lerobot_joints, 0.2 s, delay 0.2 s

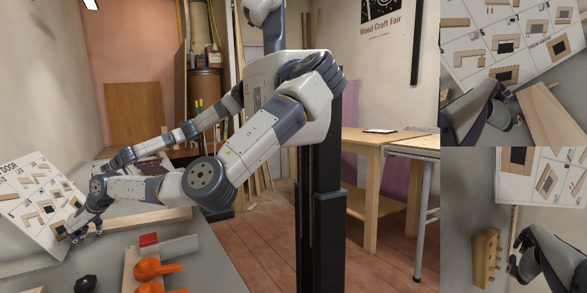R joints 53 43 -63 60 5 -37 8, 748 -479 69, 34 -74 -58, 91 42 0, 6, tips 17 32 106, 18 62 108, 7 43 74, -10 40 66, -22 39 59. L joints 51 5 -59 56 32 -48 50, 689 -54 15, -2 -34 -94, -100 6 0, 18, tips 15 -23 124, 15 -70 125, 7 -43 74, -10 -40 66, -22 -39 60. Torso joints 786. Base. Camera 428 682 386, -24 -95 -18, -96 26 -8
{"right_j1.pos": 52.8, "right_j2.pos": 42.6, "right_j3.pos": -63.3, "right_j4.pos": 60.0, "right_j5.pos": 4.9, "right_j6.pos": -36.8, "right_j7.pos": 8.2, "right_grip.pos": 6, "right_thumb_x.pos": 17.0, "right_thumb_y.pos": 31.6, "right_thumb_z.pos": 106.1, "right_index_x.pos": 18.1, "right_index_y.pos": 62.1, "right_index_z.pos": 108.0, "right_middle_x.pos": 6.5, "right_middle_y.pos": 43.3, "right_middle_z.pos": 74.3, "right_ring_x.pos": -9.8, "right_ring_y.pos": 40.3, "right_ring_z.pos": 66.1, "right_little_x.pos": -21.6, "right_little_y.pos": 38.9, "right_little_z.pos": 59.5, "left_j1.pos": 51.5, "left_j2.pos": 4.6, "left_j3.pos": -59.0, "left_j4.pos": 56.3, "left_j5.pos": 31.7, "left_j6.pos": -47.6, "left_j7.pos": 50.3, "left_grip.pos": 19, "left_thumb_x.pos": 15.3, "left_thumb_y.pos": -23.4, "left_thumb_z.pos": 124.4, "left_index_x.pos": 15.2, "left_index_y.pos": -69.9, "left_index_z.pos": 125.2, "left_middle_x.pos": 6.5, "left_middle_y.pos": -43.3, "left_middle_z.pos": 73.9, "left_ring_x.pos": -9.8, "left_ring_y.pos": -40.0, "left_ring_z.pos": 65.9, "left_little_x.pos": -21.6, "left_little_y.pos": -39.0, "left_little_z.pos": 59.6, "t1.pos": 785.6, "forward.pos": 0.0, "left.pos": 0.0, "turn_left.pos": 0.0}

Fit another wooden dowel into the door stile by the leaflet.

{"right_j1.pos": 52.1, "right_j2.pos": 41.4, "right_j3.pos": -63.2, "right_j4.pos": 57.9, "right_j5.pos": 3.5, "right_j6.pos": -35.8, "right_j7.pos": 8.9, "right_grip.pos": 7, "right_thumb_x.pos": 17.0, "right_thumb_y.pos": 31.6, "right_thumb_z.pos": 106.1, "right_index_x.pos": 18.1, "right_index_y.pos": 61.9, "right_index_z.pos": 107.9, "right_middle_x.pos": 6.5, "right_middle_y.pos": 43.4, "right_middle_z.pos": 73.7, "right_ring_x.pos": -9.8, "right_ring_y.pos": 40.4, "right_ring_z.pos": 65.5, "right_little_x.pos": -21.4, "right_little_y.pos": 38.8, "right_little_z.pos": 59.4, "left_j1.pos": 51.5, "left_j2.pos": 4.5, "left_j3.pos": -59.0, "left_j4.pos": 56.2, "left_j5.pos": 31.7, "left_j6.pos": -47.6, "left_j7.pos": 50.2, "left_grip.pos": 19, "left_thumb_x.pos": 15.2, "left_thumb_y.pos": -23.1, "left_thumb_z.pos": 124.4, "left_index_x.pos": 15.0, "left_index_y.pos": -70.0, "left_index_z.pos": 125.1, "left_middle_x.pos": 6.5, "left_middle_y.pos": -43.7, "left_middle_z.pos": 73.9, "left_ring_x.pos": -9.9, "left_ring_y.pos": -40.4, "left_ring_z.pos": 66.0, "left_little_x.pos": -21.0, "left_little_y.pos": -39.0, "left_little_z.pos": 59.5, "t1.pos": 785.5, "forward.pos": 0.0, "left.pos": -0.1, "turn_left.pos": 0.0}
